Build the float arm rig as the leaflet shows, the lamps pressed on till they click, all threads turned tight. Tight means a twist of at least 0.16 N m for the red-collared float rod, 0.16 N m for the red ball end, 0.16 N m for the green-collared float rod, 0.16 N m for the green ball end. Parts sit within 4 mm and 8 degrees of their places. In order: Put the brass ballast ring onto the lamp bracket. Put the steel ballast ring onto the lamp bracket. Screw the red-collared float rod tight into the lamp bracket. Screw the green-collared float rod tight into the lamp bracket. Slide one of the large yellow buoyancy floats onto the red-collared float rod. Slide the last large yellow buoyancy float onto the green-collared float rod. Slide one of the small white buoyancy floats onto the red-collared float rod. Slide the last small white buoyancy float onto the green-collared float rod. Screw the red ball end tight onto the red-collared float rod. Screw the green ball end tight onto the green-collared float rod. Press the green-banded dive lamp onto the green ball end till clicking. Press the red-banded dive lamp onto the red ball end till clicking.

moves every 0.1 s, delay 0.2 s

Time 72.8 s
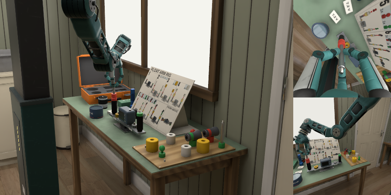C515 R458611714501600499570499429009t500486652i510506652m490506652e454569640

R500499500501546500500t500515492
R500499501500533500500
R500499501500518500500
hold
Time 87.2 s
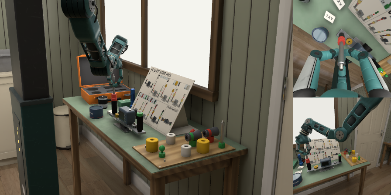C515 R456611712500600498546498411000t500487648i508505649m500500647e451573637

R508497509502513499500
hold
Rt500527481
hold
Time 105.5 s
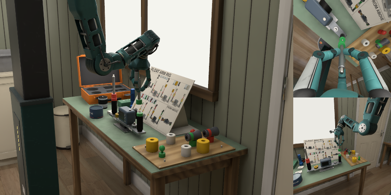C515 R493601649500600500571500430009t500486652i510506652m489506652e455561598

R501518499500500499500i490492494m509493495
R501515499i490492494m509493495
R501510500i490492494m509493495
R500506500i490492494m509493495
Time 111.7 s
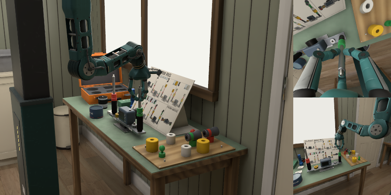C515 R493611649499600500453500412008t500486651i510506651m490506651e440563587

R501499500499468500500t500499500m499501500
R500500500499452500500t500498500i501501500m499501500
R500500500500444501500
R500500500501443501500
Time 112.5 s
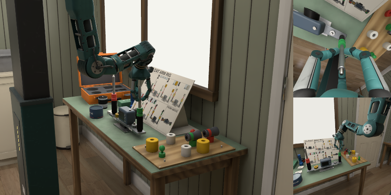C515 R494611648500600500559500419014t500483652i513507652m488507651e453562596

R500500500500495501500t500504498i495497498m504498498
R500500499499513500500t500508496i488493494m511494494
R500500499499533500500t500507496i489494495m509495495
R500500499500549500500t500508496i489493494m511494494
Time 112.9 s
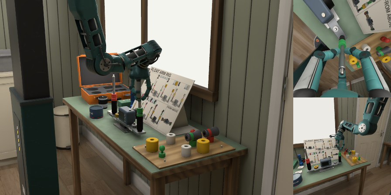C515 R494611649499600500578500437011t500486652i512507652m489507652e454561598

R500500499500556500500t500510494i487493492m512493492
R500500499500557499500t500512494i485491491m515491491
R500500499500558499500t500513493i483490490m516490490
R500499499500555499500t500515492i482489488m518489488
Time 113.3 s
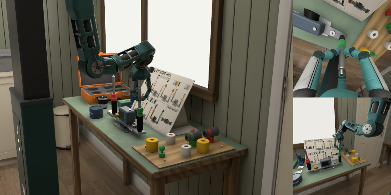C515 R493611649499600499519499402009t500486652i511506652m490506651e445563591

R501499500501542499500i481489487m519489487
R501499500501526499500
R501499500500512499500t500513494i484490490m516490490
Rt500510495i487492492m513492492
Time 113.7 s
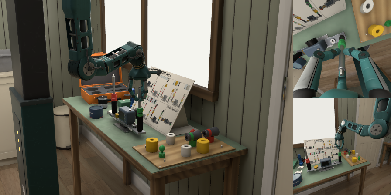C515 R493611649499600500453500412008t500487652i510506651m490506651e439563586

Rt500511494i486492491m514491491
R501499499500500500500t500513493i484490490m516490489
R501499499500499500500t500510495i487492492m513492492
R501499499500493500500t500504499i495497498m505497498
R501499499500483500500t500499500i501500500m499500500
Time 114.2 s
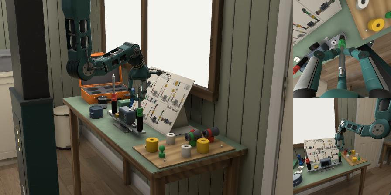C515 R493611649499600500447500415008t500487652i511506652m490506652e439563586

R501500499500466500500t500499500i501501500m499501500
R500500499500451500500t500498499i502501499m499501499
R500500500500444500500t500498499m498501499
R500500501500443500500i502501500
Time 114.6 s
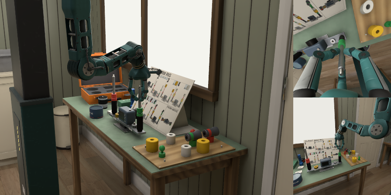C515 R494611649500600500479500402013t500484653i512507652m488507652e442563589

R501500501500443500500
R501500500500445501500t500501501i500500501m501500501
R500499500500459501500t500503501i497499501m502499501
R500499500500476501500t500504501
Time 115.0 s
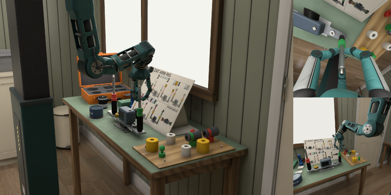C515 R494611649500600500559499419016t500483652i514508652m486508651e453562596

R500500500500495500500t500502499i498499499m502499499
R500500500500513500500t500506497i492496496m507496496
R500500499500533500500t500509495i488493493m512493493
R500500499500548500500t500511494i486492491m514492492
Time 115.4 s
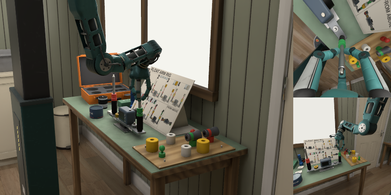C515 R494611649500600500577500437012t500485653i512507652m488507652e454561598

R499500500500556500500
R500499500500557500500t500512493i485491490m514492491
R500499500500557500500t500514493i483490489m516491490
R500499500500555499500t500515492i482489487m518490488
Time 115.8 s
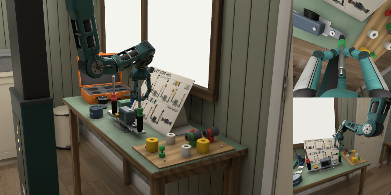C515 R493611649499600499519500402009t500486651i511506651m490506651e445563591

R500499500500541499500
R501499500501524499500t500511494i486492491m514492491
R501499500501505499500t500504498i495497497m505497497
R501499500500488499500t500499500i501500500m499500500
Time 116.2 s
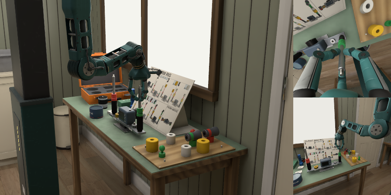C515 R493611649499600500453499412008t500486651i510506651m490506651e440563587

R501499499499467500500t500499500i501501500m499501500
R500500500499451500500t500498500i501501500m499501500
R500500500500444501500
R500500500500443501500i501501500
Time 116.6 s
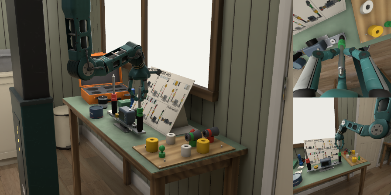C515 R494611649500600500470500405012t500484652i512507652m488507652e441563588

R501499500500443500500
R500500501500445500500t500501501i499499501m501500501
R500500501500459501500t500504501i498499501m502499501
R500500500500475501500
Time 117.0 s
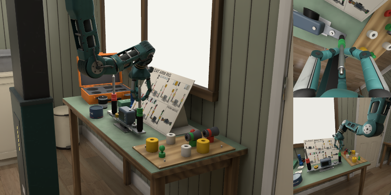C515 R494611648501600499558499419014t500483652i513507652m488507652e452562596

R500499500500495501500t500503498i496498497m504498497
R500500499500513500500t500508494i488493492m512493492
R500500499500533500500t500512492i483490488m517490488
R500499499500548500500t500514492i482490488m518490488
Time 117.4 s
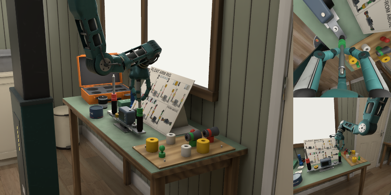C515 R494611649500600500577500437011t500485652i512507652m489506652e454561598

R500499500500556500500i482490488m518490488
R500499500500558500500
R500498499500558499500t500514493
R500498500500555499500
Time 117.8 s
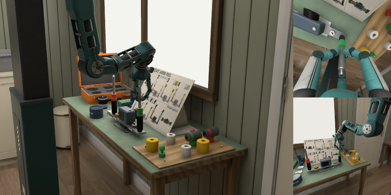C515 R494611649499600499519499402008t500486651i510506651m490506651e445563591

R500498500501541499500
R500498500501524499500t500511495i487492492m514492492
R501498500500505499500t500503498i495497497m505497497
R501498500500488499500t500499500i501500500m499500500
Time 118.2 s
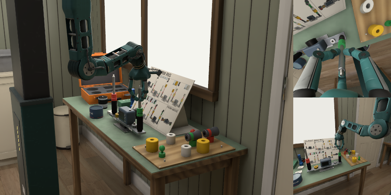C515 R493611649499600500453500412008t500486651i510506651m490506651e440563586

R500499499500468500500t500499500
R500499499500452500500t500499500i501501500m499500500
R500500500500444500500m500500499
R501500501500442500500t500500499
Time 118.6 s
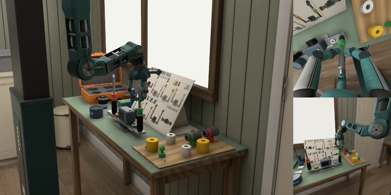C515 R493611648500600500479500402012t500484652i512507651m488507652e442563589

R501500500500443500500
R500500500500445501500t500499501i502501501m500500502
R500500500500459501500t500502500i497498499m502499500
R500500501500475501500t500508497i489494494m510494495
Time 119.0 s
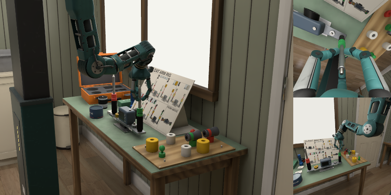C515 R494611649500600500558500419013t500483651i513507652m488507651e453562596

R500500500500495500500t500515492i480489488m518490488
R500499500500513500500t500515492i480489487m519489487
R500499500499533500500
R500499500499549500500
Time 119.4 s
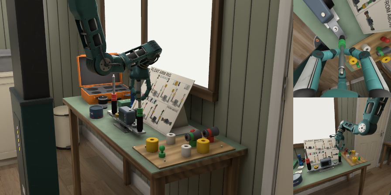C515 R494611649500600500577500437009t500486651i511506651m490506651e454561598

R499499500500556499500i482490488
R500499500501557499500
R500499499501557500500
R500499500500554500500
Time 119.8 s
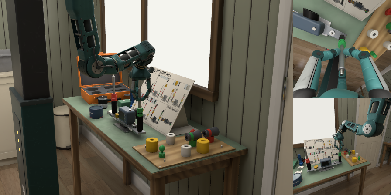C515 R493611649500600499518499402008t500486651i511506651m490506651e444563591

R501499500500541499500
R501499500501526499500
R501498500501512499500
R501498500500504500500
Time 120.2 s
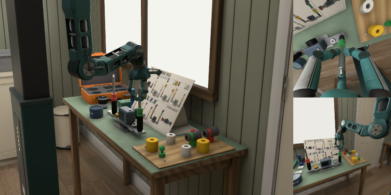C515 R493611649499600500453500412008t500486651i510506651m490506651e439563586

hold
hold
R501499500500492500500t500510495i486492491m513492491
R501499500500482500500t500503499i495497498m505497498
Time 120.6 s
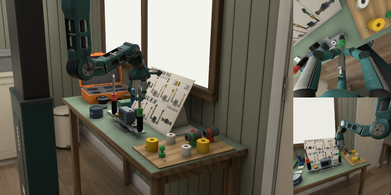C515 R493611649499600500447500415008t500487651i510506651m490506651e439563586

R501499499499466500500t500499500i501500500m499500500
R501499499499452500500t500499500
R501500500500443500500t500499499i501501499m499500499
R500500501501442501500
